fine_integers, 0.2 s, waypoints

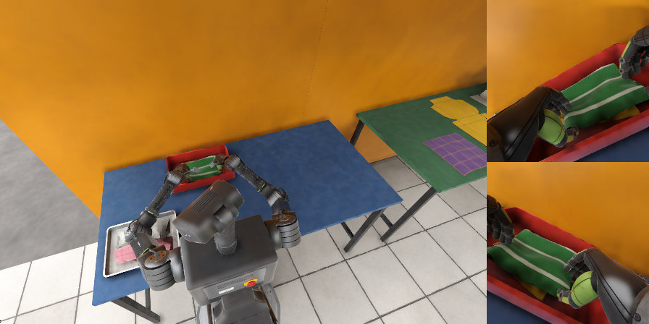R 630 -74 861, 15 27 -95, 99 2 16, 36, tips 15 21 125, 21 72 126, 4 72 125, -13 73 122, -28 75 109. L 624 93 862, 17 -20 -96, -99 -1 -17, 36, tips 15 -21 124, 21 -72 125, 4 -72 126, -12 -72 121, -28 -75 109. Base. Camera -272 26 1909, 64 -19 -74, -30 -95 -2
63046,-7428,86111,-20962,-21825,-4584,3621,1513,2116,12451,2099,7223,12562,401,7250,12541,-1277,7279,12162,-2758,7505,10942,62421,9266,86211,21768,-21914,4125,3602,1507,-2114,12419,2094,-7219,12514,417,-7214,12571,-1239,-7247,12126,-2775,-7468,10875,0,0,0

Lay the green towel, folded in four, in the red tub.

62585,-7451,87085,-20958,-21827,-4574,3629,1489,2081,12463,2101,7283,12555,433,7299,12523,-1246,7279,12214,-2799,7456,10897,61913,9342,87214,21770,-21910,4113,3599,1498,-2130,12403,2099,-7274,12504,414,-7207,12575,-1316,-7245,12193,-2766,-7475,10872,2,-5,-1
